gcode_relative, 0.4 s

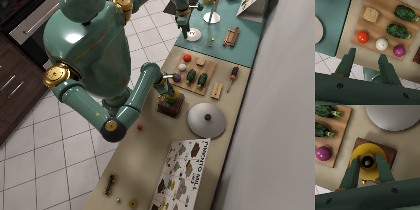R 448 15 157, 40 23 -89, 51 -86 1, 33. L 390 353 238, 23 3 -97, 14 -99 0, 46. Base. Camera 619 -411 940, -23 37 -90, 90 44 -5

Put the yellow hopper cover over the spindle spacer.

T1 G91 G1 X-0.7 Y0.3 Z-0.8 A-1.3 B2.5 C0.0 S22.6
